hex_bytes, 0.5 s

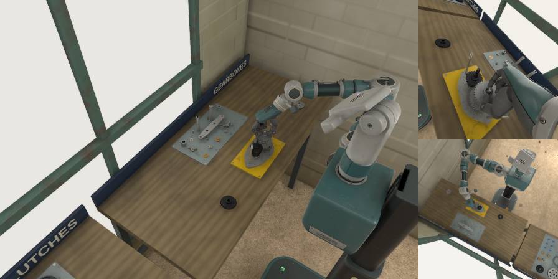R 230 993 953, 1 98 -21, -100 0 -5, 10, tips 18 29 107, 19 64 108, 7 45 63, -10 43 56, -22 41 50. Base. Camera 1091, 0 73 68, 100 0 0

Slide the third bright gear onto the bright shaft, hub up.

7C38078E9800800800FFF800800800800800800800800800800800800800800800800800800
